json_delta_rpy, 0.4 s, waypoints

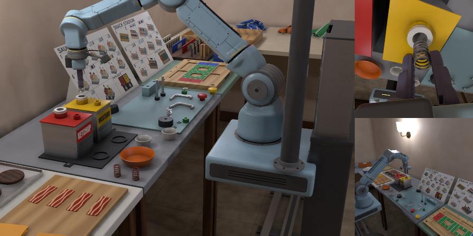R 654 113 195, 0 -1 -100, 50 -87 0, 19. Base. Camera -178 1432 688, 32 -87 -38, -94 -34 -1

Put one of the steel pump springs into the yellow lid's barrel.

{"arm": {"position": {"x": 0.0, "y": 0.0, "z": -8.0}, "rotation": {"roll": 0.2, "pitch": -0.3, "yaw": 0.3}, "grip": 0.00}, "base": {"forward": 0.0, "left": -0.5, "turn_left": 0.0}}
